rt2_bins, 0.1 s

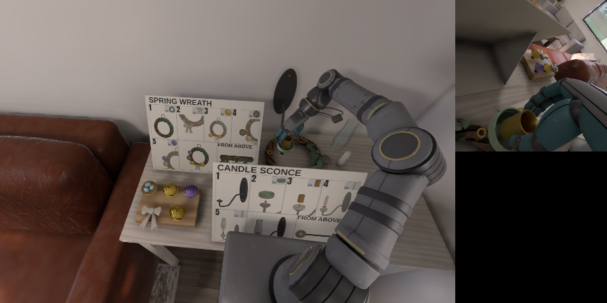R 494 18 194, 1 1 -100, -50 86 1, 37, tips 13 14 105, 18 64 105, 3 64 105. Base. Camera 12 167 776, 57 7 -82, 12 -99 0

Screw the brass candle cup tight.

0 128 128 128 129 128 155 153 128 130 128 128 126 128 128 126 128 128 128 128
